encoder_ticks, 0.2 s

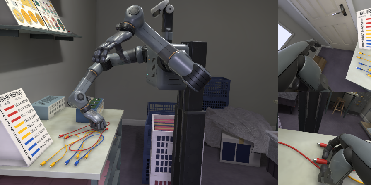R joints 75 34 -109 69 -51 72 77, 409 -70 819, -13 -30 -95, -79 60 -8, 6, tips 17 28 107, 25 56 109, 6 44 75, -13 40 66. L joints -5 76 40 139 67 -114 65, 401 422 1235, 1 0 -100, -79 -62 -1, 96, tips 17 37 106, 32 -130 106, 6 -131 107, -21 -131 103. Torso joints 707. Base. Camera 545 1574 1307, -22 -96 -16, -98 21 4
2896,2429,811,2837,1470,2864,2927,6,17,28,107,25,56,109,6,44,75,-13,40,66,1994,2909,2508,3632,2811,756,2790,96,17,37,106,32,-130,106,6,-131,107,-21,-131,103,707,0,0,2048

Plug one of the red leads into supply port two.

2895,2428,811,2833,1471,2866,2925,4,17,27,107,25,51,109,6,44,75,-13,40,67,1994,2910,2507,3631,2811,757,2790,96,18,37,106,32,-131,106,6,-131,107,-20,-131,103,707,0,0,2048
